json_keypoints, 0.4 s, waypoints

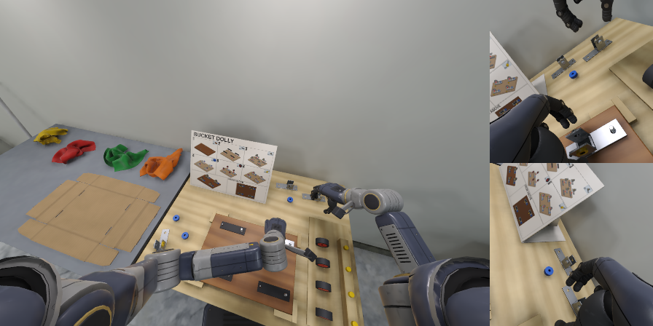R 419 -304 156, 1 1 -100, 92 40 1, 51, tips 15 14 124, 24 80 125, 6 80 126, -10 40 66, -21 39 60. L 318 -133 74, -2 -7 -100, -97 25 0, 51, tips 15 -14 124, 24 -79 126, 7 -80 125, -10 -40 66, -21 -39 59. Base. Head 0 49. Camera 110 -2 758, 66 0 -75, 0 -100 0
{"right": {"points": [418.6, -304.9, 276.4, 386.8, -318.0, 156.1, 451.7, -289.6, 156.7], "thumb": [15.0, 13.9, 124.3], "index": [23.8, 79.7, 125.2], "middle": [5.9, 79.6, 125.6], "ring": [-9.9, 40.2, 66.4], "little": [-20.9, 39.1, 59.7]}, "left": {"points": [320.1, -124.7, 193.8, 283.7, -124.6, 74.0, 352.5, -142.3, 74.2], "thumb": [15.2, -13.5, 124.3], "index": [23.6, -79.5, 125.6], "middle": [6.6, -79.6, 125.3], "ring": [-9.7, -40.4, 66.0], "little": [-21.2, -39.5, 59.2]}, "base": [0.0, 0.0, 0.000], "head": [0.002, 0.850]}

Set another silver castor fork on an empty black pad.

{"right": {"points": [520.2, -265.8, 238.3, 485.3, -268.2, 118.1, 555.9, -262.6, 118.4], "thumb": [15.1, 13.3, 124.2], "index": [23.9, 80.0, 125.3], "middle": [5.9, 79.9, 125.6], "ring": [-9.9, 40.4, 65.8], "little": [-21.4, 38.8, 58.9]}, "left": {"points": [327.2, -73.4, 310.6, 291.9, -66.6, 190.7, 357.7, -94.0, 191.0], "thumb": [15.3, -13.6, 124.3], "index": [23.6, -79.2, 125.6], "middle": [6.7, -79.8, 125.3], "ring": [-9.7, -40.3, 65.3], "little": [-21.4, -39.7, 59.0]}, "base": [0.1, 0.0, 0.000], "head": [0.000, 0.849]}
